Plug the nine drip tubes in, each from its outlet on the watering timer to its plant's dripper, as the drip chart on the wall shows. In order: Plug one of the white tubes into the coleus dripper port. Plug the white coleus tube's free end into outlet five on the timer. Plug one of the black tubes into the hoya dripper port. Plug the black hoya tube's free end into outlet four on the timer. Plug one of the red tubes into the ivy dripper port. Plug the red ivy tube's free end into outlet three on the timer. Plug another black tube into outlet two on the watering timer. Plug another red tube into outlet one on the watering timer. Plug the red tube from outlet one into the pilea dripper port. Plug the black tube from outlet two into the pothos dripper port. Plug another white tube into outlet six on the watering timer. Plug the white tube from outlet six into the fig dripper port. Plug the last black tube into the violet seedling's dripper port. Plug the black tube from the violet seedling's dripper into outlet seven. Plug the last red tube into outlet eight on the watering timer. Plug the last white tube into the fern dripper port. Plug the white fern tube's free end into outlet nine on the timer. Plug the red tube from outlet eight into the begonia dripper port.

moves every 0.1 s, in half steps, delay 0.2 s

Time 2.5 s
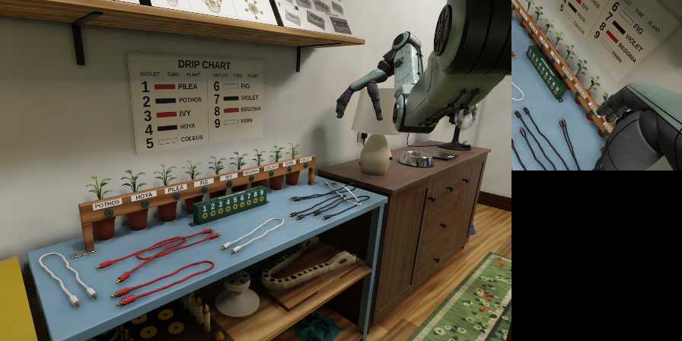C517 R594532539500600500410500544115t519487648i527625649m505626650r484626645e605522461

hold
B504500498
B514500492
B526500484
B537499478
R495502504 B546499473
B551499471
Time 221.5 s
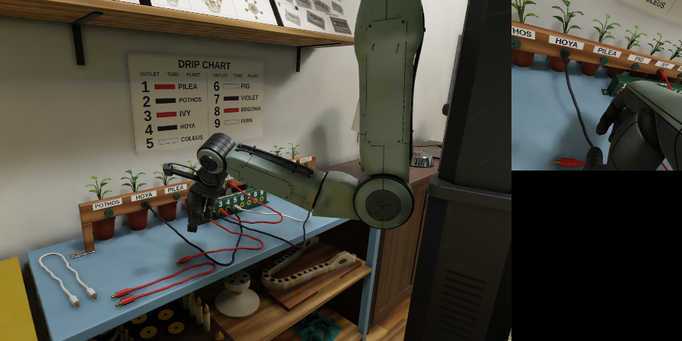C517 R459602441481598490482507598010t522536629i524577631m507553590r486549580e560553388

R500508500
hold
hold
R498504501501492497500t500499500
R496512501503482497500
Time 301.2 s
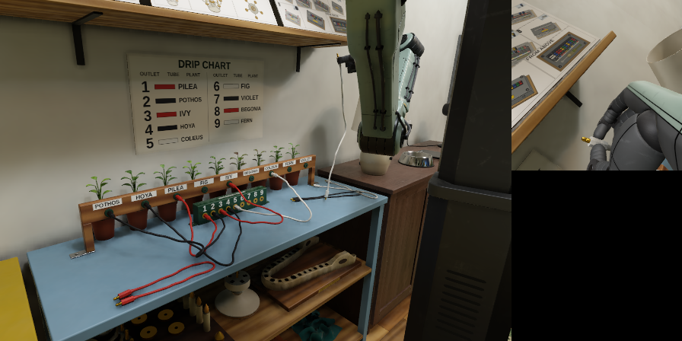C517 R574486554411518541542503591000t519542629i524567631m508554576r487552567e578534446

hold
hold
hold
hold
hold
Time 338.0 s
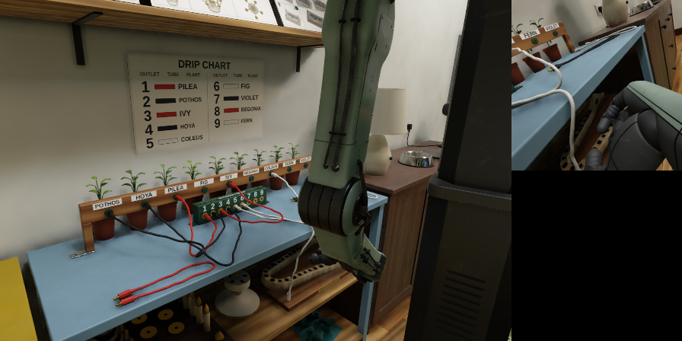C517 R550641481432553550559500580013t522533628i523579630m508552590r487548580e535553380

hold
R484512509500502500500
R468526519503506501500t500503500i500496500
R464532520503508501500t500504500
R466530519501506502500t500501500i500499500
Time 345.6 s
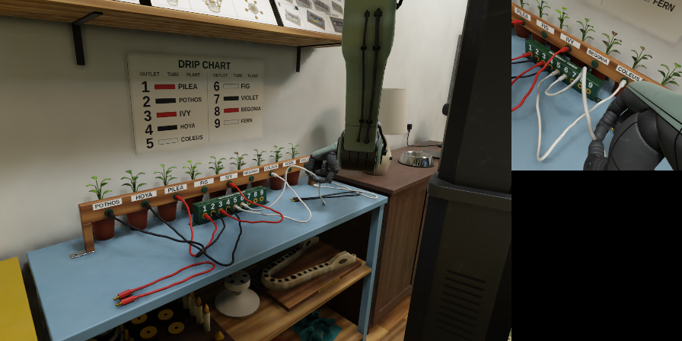C517 R558594521486597479418500557000t524546629i525563630m508554576r487552568e564541440

R503544491505464496500
R503548489504466499500
R503550491504472499500
R502550493504482499500
R501542497502490499500
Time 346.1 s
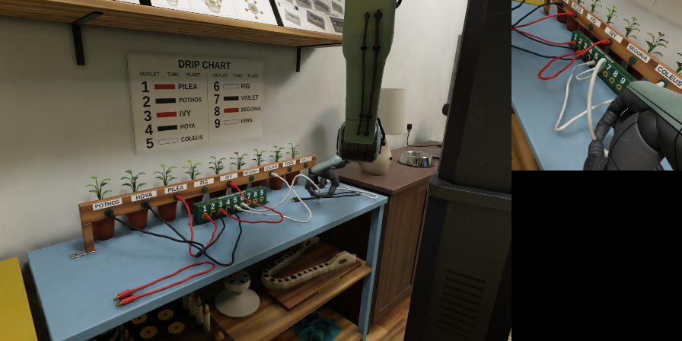C517 R560607518494598479404500527000t524546629i525563630m508554576r487552568e565537447

R501524497
hold
hold
hold
hold
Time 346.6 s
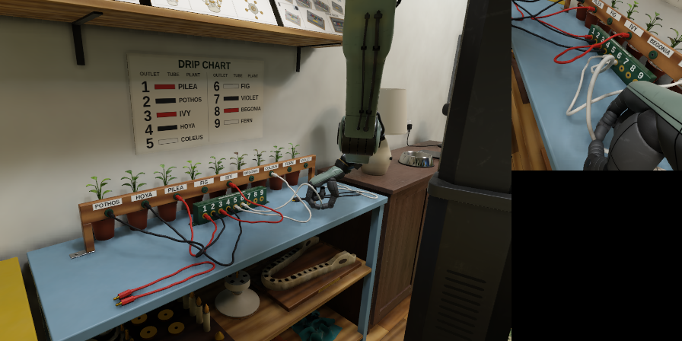C517 R560615517496598480402500521000t524546629i525563630m508554576r487552568e566535450

R500510500
R500518500
R500520500
R500518500
hold
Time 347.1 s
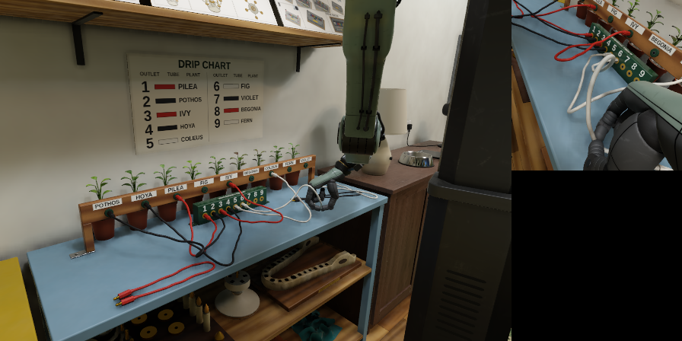C517 R560617517496598480402500521000t524546629i525563630m508554576r487552568e567534451

hold
R500500500
hold
hold
hold
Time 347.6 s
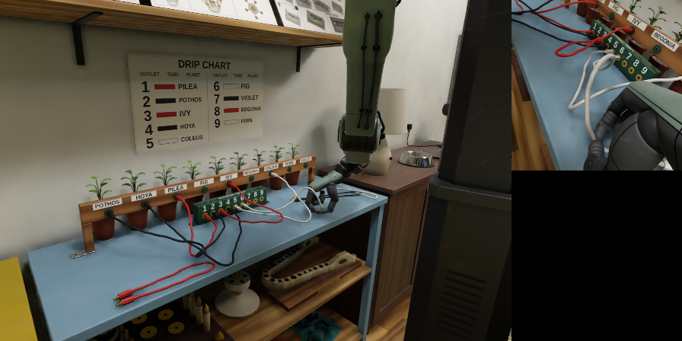C517 R560619517496598480402500521000t524546629i525563630m508554576r487552568e567534451

Rt500512493i502490493m500500503r500498502
Rt499500497i499503498m500498508r500497508
Rt499491500i498513500m500499509r500498507
Rt499489500i498514500m499500507r500497508
Rt499489502i498512501m500500503r500499506
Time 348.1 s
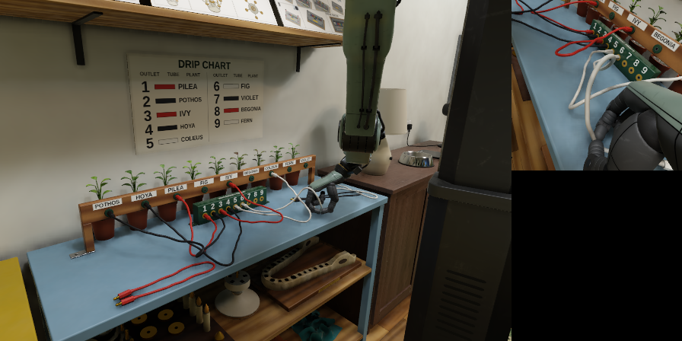C517 R560619517496598480402500521000t523545628i525566630m508552581r487549572e567534451

Rt499496501i499504501m500500503
Rm500500504
R500498500t500501500i500498500
R500490500
R501480502
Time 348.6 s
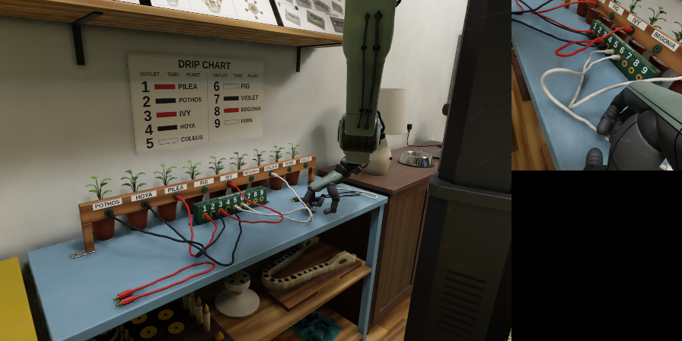C517 R560619517496598480402500521011t522535629i523578631m508552589r487548580e567534451

R505466509
R512454517
R516444522500500500500
R517440526
R516448524
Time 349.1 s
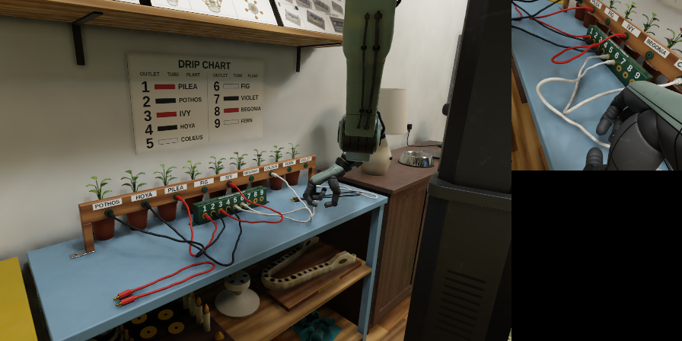C517 R562610520496598480402500521011t522535629i523577631m508552590r487548580e567533452

R512460519
R506476511
hold
hold
R501500502500512500500i500501500
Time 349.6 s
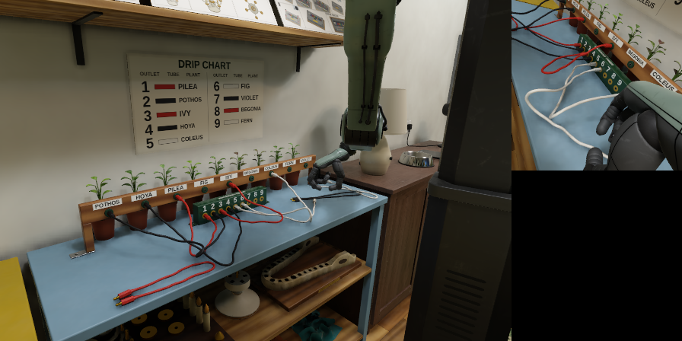C517 R565599525496598480402500521011t522535629i523577631m508552590r487548580e569530455

R501500504498524501500
R499500504498532501500
R499498504498536501500
R501500504498536501500
R500500506499536503500
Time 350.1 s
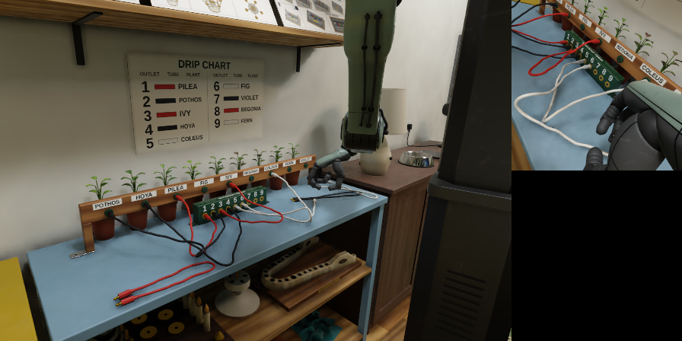C517 R565599526492598480408501539011t522535629i523578631m508553590r487548580e568535449

R500500506499536503500
R499502504499536503500
R499500504499538503500
R501500504498538501500
R501500504498536501500
